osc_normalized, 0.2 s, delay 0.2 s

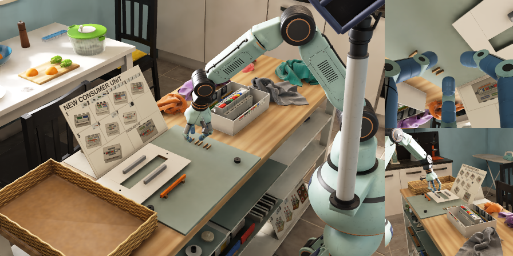R 485 206 140, 22 -11 -97, 91 38 16, 32, tips 0 -24 146, 21 12 146, -21 12 147. Base. Camera -331 1342 1074, 49 -68 -54, -81 -59 0

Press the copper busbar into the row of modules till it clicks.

[-0.056, 0.328, -0.016, 0.097, -0.041, -0.174, 0.55, 0.000, 0.000, 0.000, 0.000, 0.000, 0.000, 0.000, 0.000, 0.000, 0.000, 0.000, 0.000]
